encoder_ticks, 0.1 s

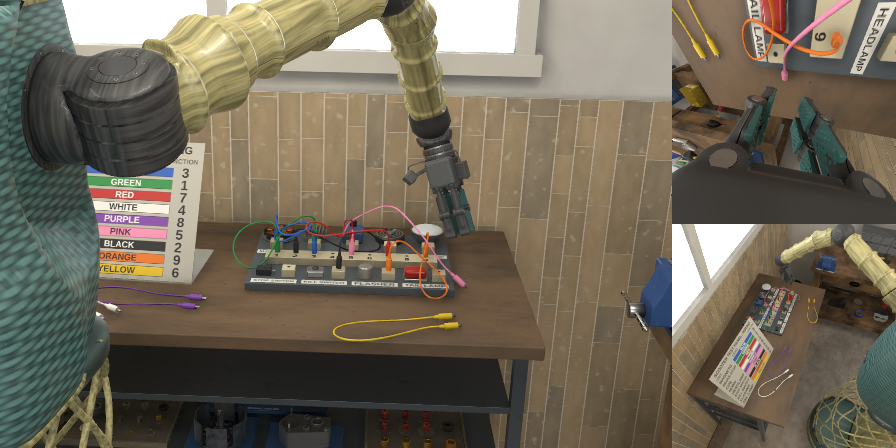R joints 111 29 9 65 -50 -60 -74, 827 -607 126, -22 -33 -92, 97 -17 -17, 32. Torso joints 843. Base. Camera -933 -657 775, 92 16 -35, 18 -98 2
3306,2381,2147,2791,1483,1370,1206,32,843,0,0,2048

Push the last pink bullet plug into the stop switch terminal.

3238,2392,2193,2699,1529,1294,1101,32,843,0,0,2048
